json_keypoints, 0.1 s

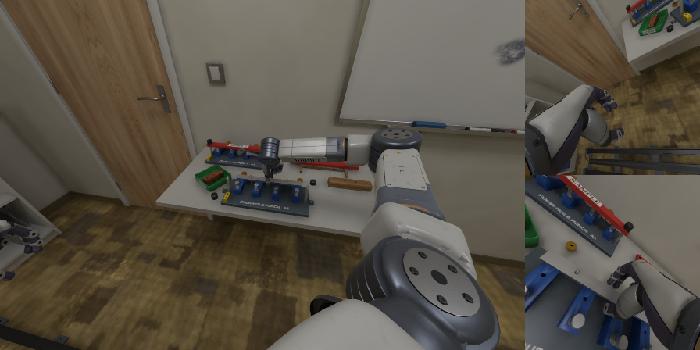R 553 -473 43, 1 1 -100, 62 -78 0, 35, tips 14 22 124, 23 72 125, 6 72 125, -10 41 62, -21 39 57. L 591 202 156, 0 0 -100, -84 54 0, 41, tips 15 -19 124, 24 -75 125, 7 -75 126, -10 -40 66, -21 -39 60. Base. Head -41 37. Camera 115 -57 527, 60 -52 -61, -66 -75 0
{"right": {"points": [552.2, -474.2, 163.1, 535.9, -451.6, 43.1, 570.3, -494.9, 43.1], "thumb": [14.5, 21.8, 124.4], "index": [23.4, 71.9, 125.4], "middle": [5.8, 72.2, 125.0], "ring": [-9.9, 40.5, 61.6], "little": [-21.2, 38.7, 57.1]}, "left": {"points": [590.5, 202.1, 276.4, 565.3, 218.6, 156.3, 616.6, 185.5, 156.5], "thumb": [14.6, -19.1, 124.3], "index": [23.9, -74.8, 125.3], "middle": [6.5, -75.4, 125.5], "ring": [-10.0, -40.0, 66.1], "little": [-20.9, -38.8, 59.8]}, "base": [0.0, 0.0, 0.000], "head": [-0.715, 0.654]}

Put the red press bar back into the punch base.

{"right": {"points": [552.2, -474.2, 177.7, 535.9, -451.7, 57.8, 570.3, -494.9, 57.7], "thumb": [14.6, 21.2, 124.5], "index": [23.4, 72.4, 125.5], "middle": [5.8, 72.9, 125.0], "ring": [-9.9, 40.8, 63.0], "little": [-20.7, 39.2, 58.6]}, "left": {"points": [590.4, 202.1, 276.4, 565.2, 218.6, 156.3, 616.6, 185.6, 156.5], "thumb": [14.7, -18.9, 124.3], "index": [23.9, -74.2, 125.3], "ring": [-10.0, -40.0, 66.2], "little": [-20.6, -38.8, 59.8]}, "head": [-0.713, 0.655]}
